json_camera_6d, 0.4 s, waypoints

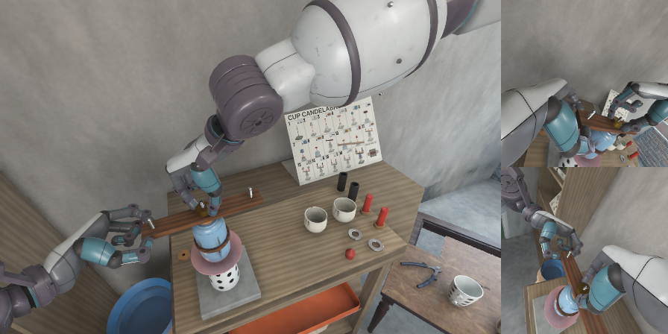R -99 78 465, 9 82 56, -88 -20 43, 14, tips 21 35 153, 23 82 155, 9 55 79. L -198 134 464, 91 5 42, 33 54 -78, 20, tips 25 -30 133, 26 -85 135, 9 -56 79. Camera 652, -10 -80 -59
{"right": {"position": [-0.099, 0.078, 0.465], "rotation": [-0.461, 0.535, -0.708, -0.883, -0.196, 0.427], "gripper": 0.014, "thumb": [0.021, 0.035, 0.153], "index": [0.023, 0.082, 0.155], "middle": [0.009, 0.055, 0.079]}, "left": {"position": [-0.198, 0.134, 0.464], "rotation": [0.262, -0.841, -0.473, 0.328, 0.539, -0.776], "gripper": 0.020, "thumb": [0.025, -0.030, 0.133], "index": [0.026, -0.085, 0.135], "middle": [0.009, -0.056, 0.079]}}

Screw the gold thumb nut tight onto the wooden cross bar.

{"right": {"position": [-0.099, 0.078, 0.464], "rotation": [-0.917, 0.289, -0.275, -0.390, -0.501, 0.773], "gripper": 0.000, "thumb": [0.022, 0.042, 0.151], "index": [0.024, 0.073, 0.152], "middle": [0.009, 0.055, 0.079]}, "left": {"position": [-0.198, 0.133, 0.464], "rotation": [0.262, -0.841, -0.473, 0.329, 0.539, -0.776], "gripper": 0.004, "thumb": [0.025, -0.039, 0.130], "index": [0.028, -0.073, 0.131], "middle": [0.009, -0.056, 0.079]}}
